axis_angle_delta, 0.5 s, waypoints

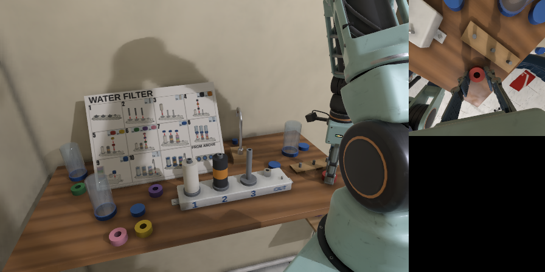R 223 -358 884, 0 0 -100, 35 -93 0, 40. Base. Camera 0 335 1367, 67 -58 -47, -68 -74 -5

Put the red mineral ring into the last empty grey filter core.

position: 0.3 0.5 2.0; gripper: 3.2
base: 0.0 0.0 0.0
